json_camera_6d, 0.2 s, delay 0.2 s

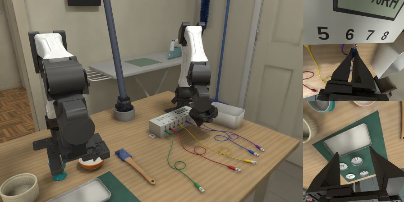R -190 158 593, 2 90 43, 89 -22 41, 75. L 203 97 976, 33 81 48, 71 -55 44, 6. Camera 494, 0 -92 -39
{"right": {"position": [-0.190, 0.158, 0.593], "rotation": [-0.460, -0.368, 0.808, 0.887, -0.216, 0.407], "gripper": 0.075}, "left": {"position": [0.203, 0.097, 0.976], "rotation": [-0.618, -0.200, 0.761, 0.714, -0.548, 0.436], "gripper": 0.006}}

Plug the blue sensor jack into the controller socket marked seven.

{"right": {"position": [-0.190, 0.158, 0.593], "rotation": [-0.461, -0.368, 0.808, 0.887, -0.216, 0.407], "gripper": 0.075}, "left": {"position": [0.197, 0.096, 0.983], "rotation": [-0.616, -0.197, 0.763, 0.715, -0.547, 0.435], "gripper": 0.000}}
